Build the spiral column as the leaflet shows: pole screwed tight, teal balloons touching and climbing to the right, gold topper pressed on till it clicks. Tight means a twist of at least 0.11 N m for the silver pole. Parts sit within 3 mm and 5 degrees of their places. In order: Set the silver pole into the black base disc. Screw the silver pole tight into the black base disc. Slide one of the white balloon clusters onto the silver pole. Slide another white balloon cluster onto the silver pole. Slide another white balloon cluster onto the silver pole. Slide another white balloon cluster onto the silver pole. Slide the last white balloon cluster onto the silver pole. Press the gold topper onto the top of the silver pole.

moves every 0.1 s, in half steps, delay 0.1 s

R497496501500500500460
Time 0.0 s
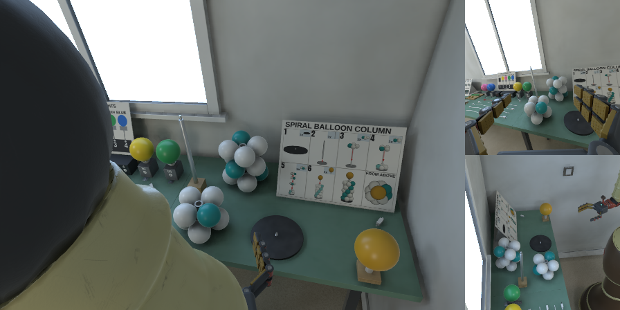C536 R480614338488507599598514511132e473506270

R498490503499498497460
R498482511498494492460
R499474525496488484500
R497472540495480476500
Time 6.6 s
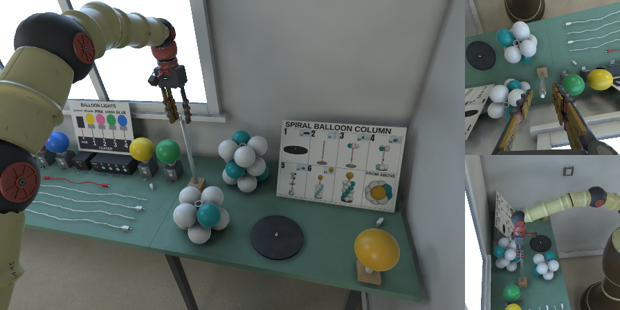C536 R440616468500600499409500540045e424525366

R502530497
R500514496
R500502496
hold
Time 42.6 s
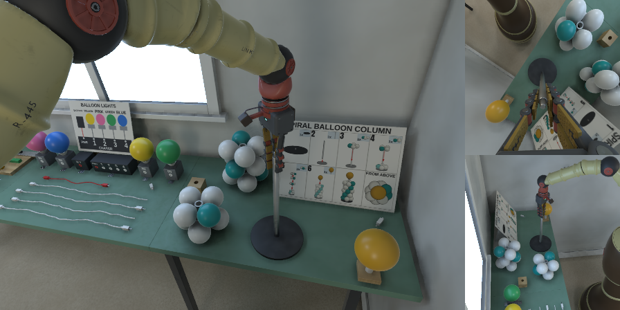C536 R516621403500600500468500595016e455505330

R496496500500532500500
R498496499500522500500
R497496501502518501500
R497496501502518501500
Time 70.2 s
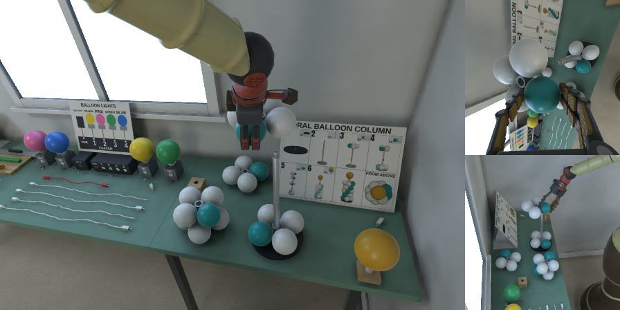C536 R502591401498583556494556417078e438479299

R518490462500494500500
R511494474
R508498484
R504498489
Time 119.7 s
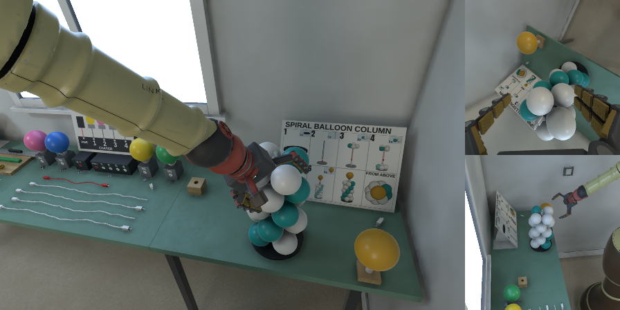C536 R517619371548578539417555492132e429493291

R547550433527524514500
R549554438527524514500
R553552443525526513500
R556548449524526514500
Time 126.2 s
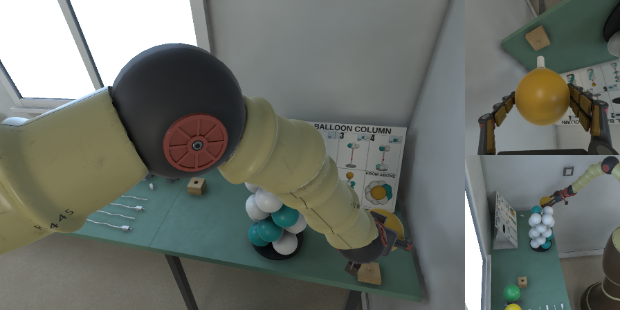C536 R576648369548566557424500565108e481520304

R454394533505488496500
R450396538505486496500
R445400537504486498500
R442400538504486498500
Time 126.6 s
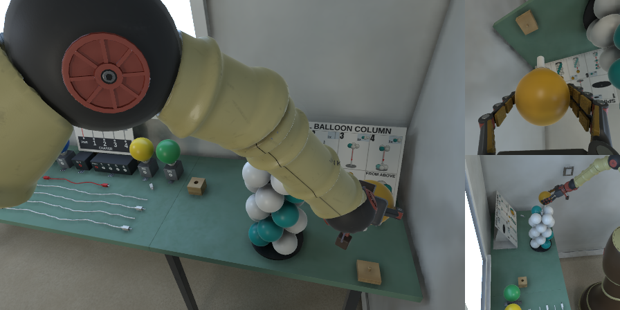C536 R566628376545563562419500559108e470507302

R440404539503486499500
R434406540502486501500
R433408539500484500500
R430408540499484502500
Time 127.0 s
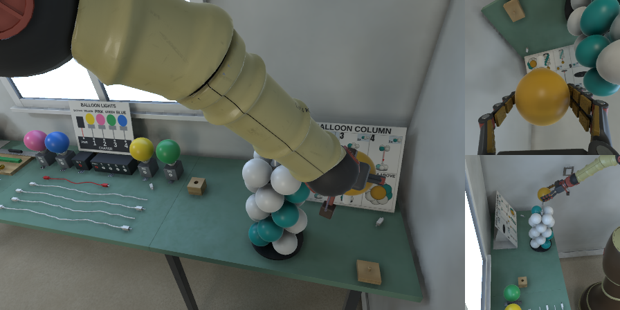C536 R554610383540563567414501551108e458495300

R428410539496484502500
R424412541496484502500
R423416540496484502500
R421422539498484503500
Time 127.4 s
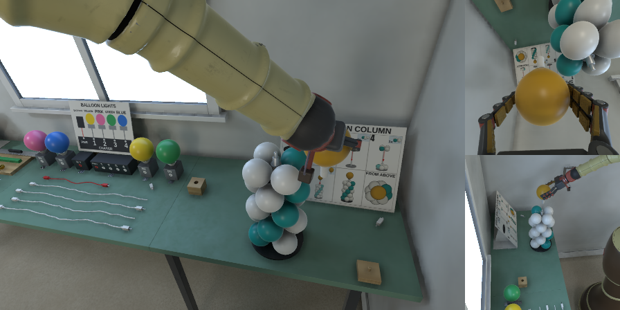C536 R540593391532565569409501542108e446485297

R421428539498486503500
R424442538496488502500
R426458538496492502500
R434474533
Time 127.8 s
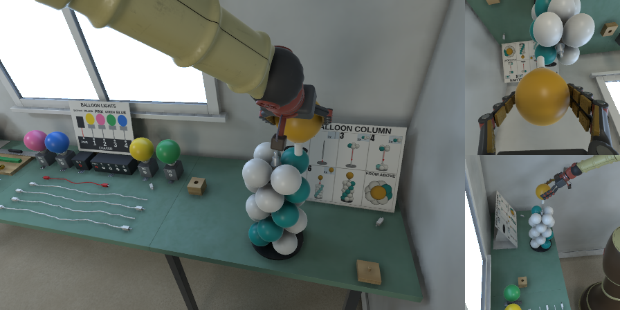C536 R525581399526567569406501535108e436480295

R446484524499496502500
R461492514
R476498509
R485500505500498500500
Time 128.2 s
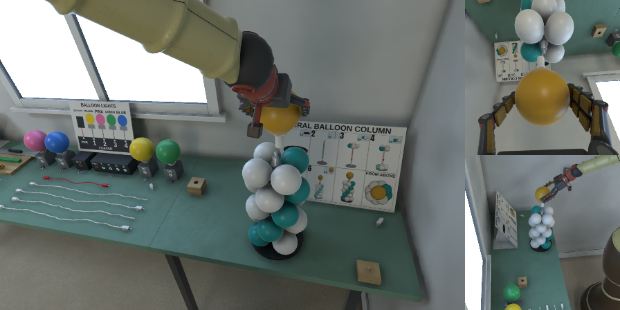C536 R516580403525568569406500534108e432479294

R492500502500498500500
hold
R498498496
hold
hold
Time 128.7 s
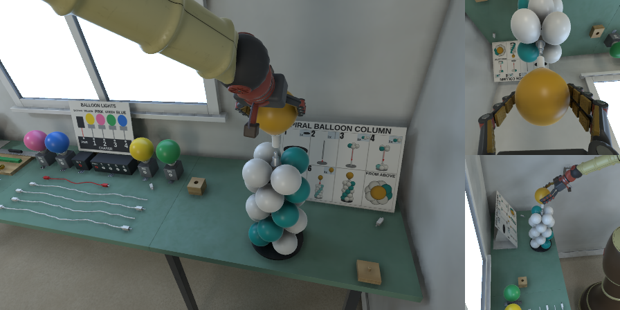C536 R515580404524568570406500533108e432479294

hold
hold
hold
R501498494
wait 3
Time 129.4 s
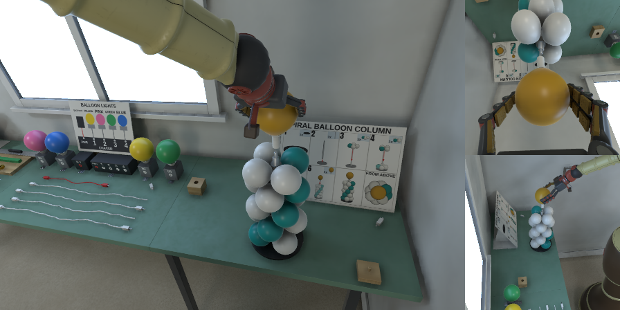C536 R515580403524568570406500533108e432479294

R501504498502500501500
R502512497503500502500
R502516497
R500512496502500501500
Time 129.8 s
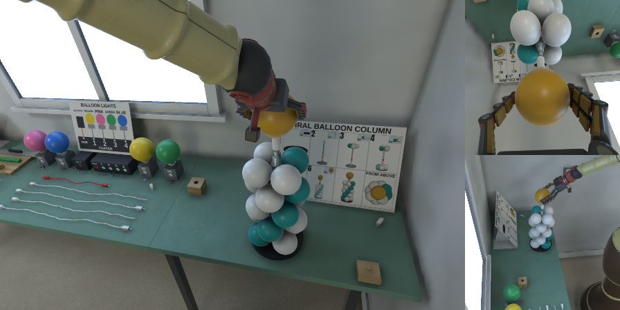C536 R516583403524567570406499533108e433479295

hold
hold
hold
hold
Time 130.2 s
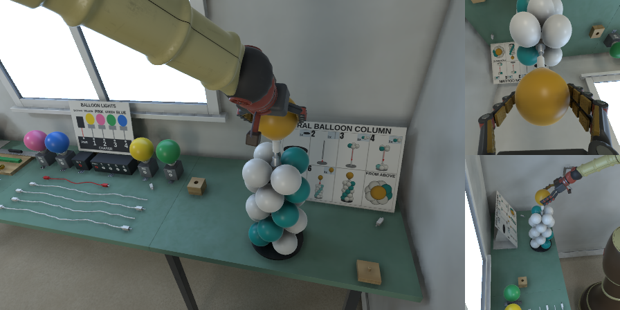C536 R515584403524567571406499533108e434480295

hold
R500498500
R497500501
R497504501
R498506499
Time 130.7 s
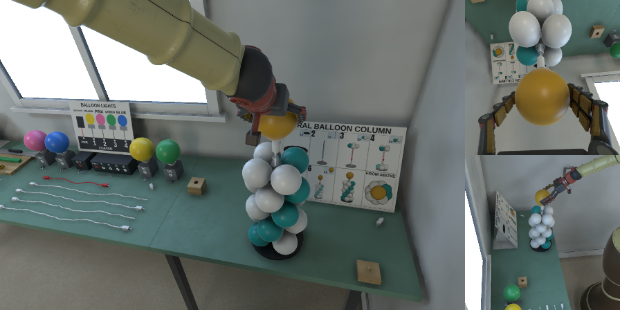C536 R515585404523567570406498533108e434480296

R499508497
R499508497
R499508497
R499508497
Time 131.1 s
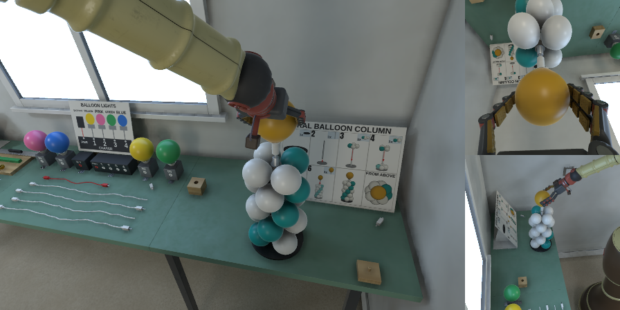C536 R515587404523567570406499533108e435480296

R499508497
R499508497
R499508497
R499508497
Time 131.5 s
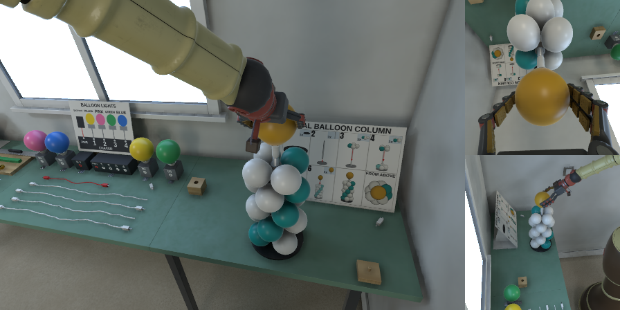C536 R515589404524567570406499533108e436481297

R499506497
hold
hold
R499502497
R499500497
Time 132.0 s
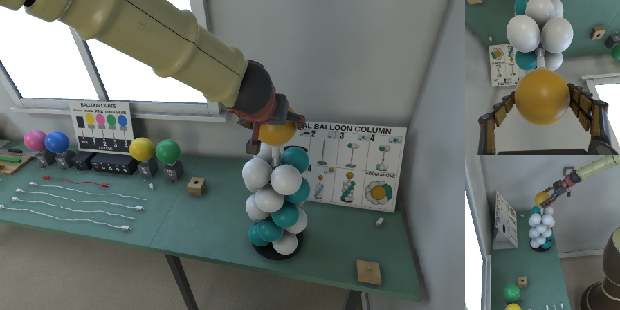C536 R515589404523567571406498533108e436481298

R499496497
hold
hold
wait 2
R499494497500500500524
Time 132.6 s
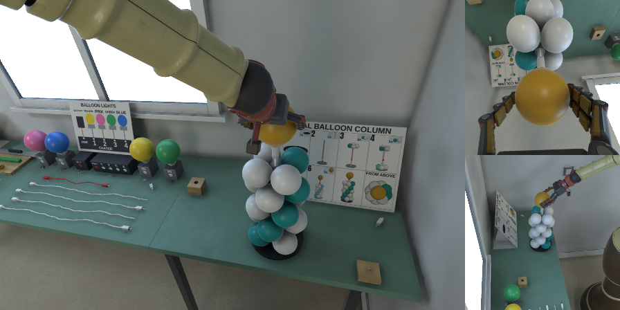C536 R515589404523567571406498533108e436481297

hold
hold
hold
hold
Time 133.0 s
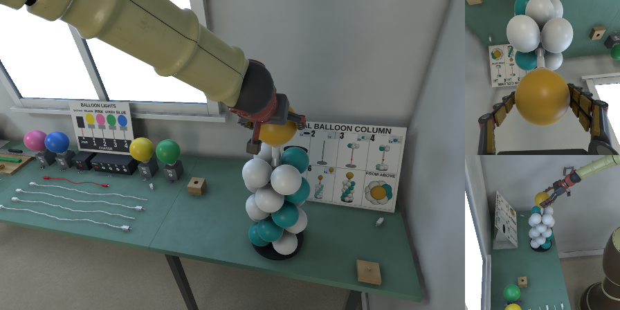C536 R515589404523567571406498533110e436481297

R498496496
hold
hold
hold
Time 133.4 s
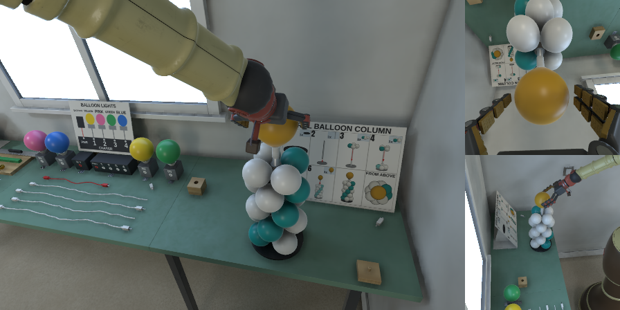C536 R515589404523567571406498533132e436481297

hold
R497490489
R492476474
R485454459
R480432444
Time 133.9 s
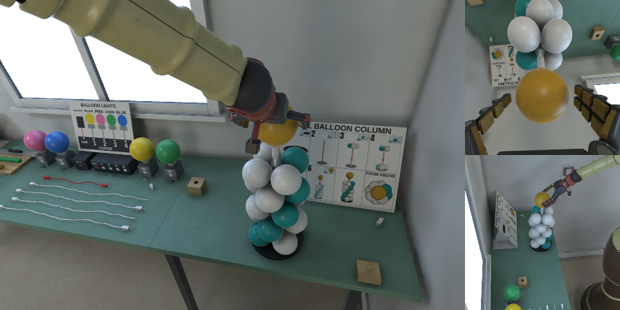C536 R514586401523567571406498533132e432479293

R479420438
R482414440
R484424453
R488440465
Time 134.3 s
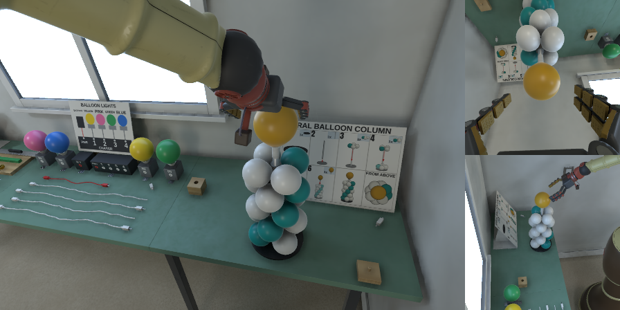C536 R510571389524566571406498533132e420475282

R493464480
R499482490
hold
hold
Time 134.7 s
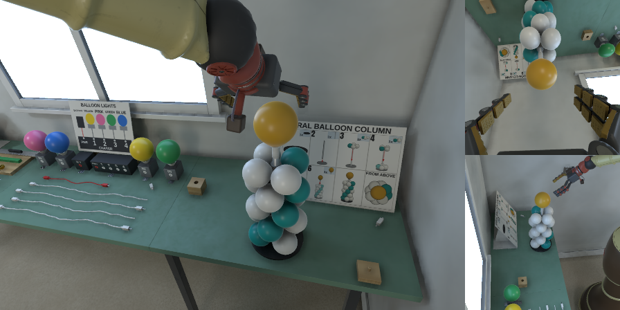C536 R509565386523567571406498533132e418474280

hold
hold
hold
R498498496
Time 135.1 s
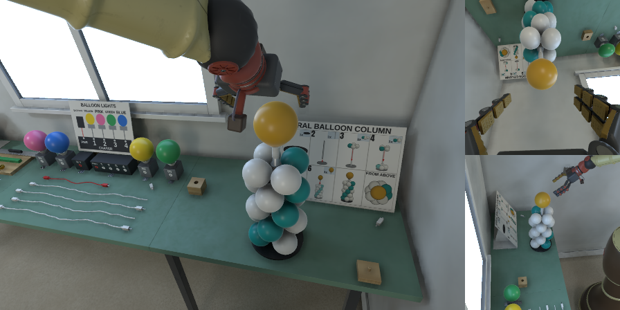C536 R509565386523567571406498533132e417474280

R498498496
hold
hold
R499496497
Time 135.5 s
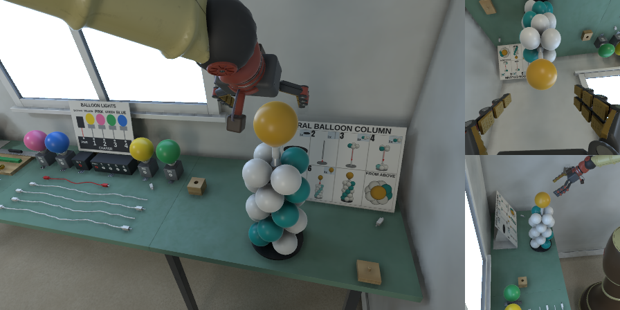C536 R509565386523567571406498533132e417474279

hold
hold
hold
hold
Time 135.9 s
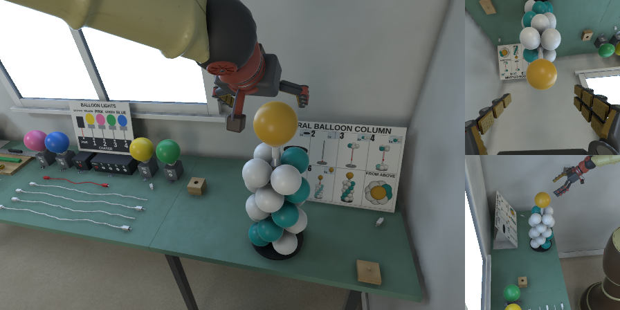C536 R509565386523567571406498533132e417474279

done
